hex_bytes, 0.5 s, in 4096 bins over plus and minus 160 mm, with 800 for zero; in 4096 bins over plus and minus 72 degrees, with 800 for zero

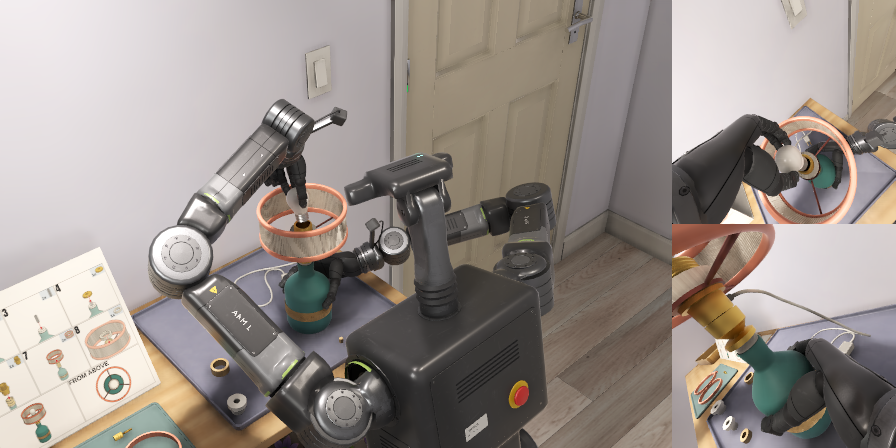R -103 1076 1252, -55 34 -77, -82 -1 58, 94, tips 15 -9 122, 21 103 124, 4 97 126, -13 99 122, -28 106 100. L -105 828 1257, 15 99 -4, 42 -10 -90, 37, tips 15 -19 125, 24 -71 126, 7 -72 125, -10 -43 56, -22 -42 51. Base. Camera 1910, -2 58 81, 100 3 0

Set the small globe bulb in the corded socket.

80080080080080080027080080080080180F8028008008007FE7EE80180080080083C81C86686B74E7FAC2B800800800800800800800800800800800800800800800800800800
